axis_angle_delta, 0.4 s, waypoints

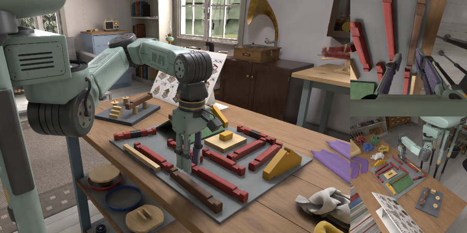R 481 -151 884, 0 1 -100, -100 -10 0, 34. Base. Camera 65 -613 1253, 58 73 -37, 78 -62 0

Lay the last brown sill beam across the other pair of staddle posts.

position: -1.6 -4.5 -1.4; rotation: -0.07 0.05 -1.00 8.8; gripper: 3.4
base: 0.0 0.0 0.0
